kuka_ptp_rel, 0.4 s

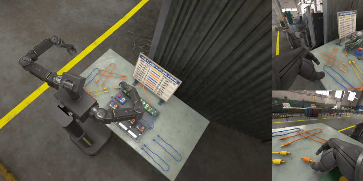R joints 70 42 -102 91 120 -25 -9, 479 -48 44, -38 45 -81, 77 64 0, 14, tips 13 21 104, 13 58 105, 5 36 62, -9 34 55, -18 33 50. L joints 75 106 -76 104 137 -63 -16, 374 419 281, -15 -55 -82, -97 26 0, 14, tips 13 -20 105, 13 -58 106, 6 -36 62, -8 -34 55, -18 -33 50. Torso joints 812. Base. Camera -124 -540 1652, 38 19 -90, 62 -78 10

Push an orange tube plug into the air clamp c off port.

R: PTP_REL {A1 -1.23, A2 -4.43, A3 -3.58, A4 -1.18, A5 -2.99, A6 5.70, A7 3.69}
R: GRIP(13.6)
L: PTP_REL {A1 0.01, A2 0.01, A3 0.09, A4 0.07, A5 -0.05, A6 -0.03, A7 0.12}
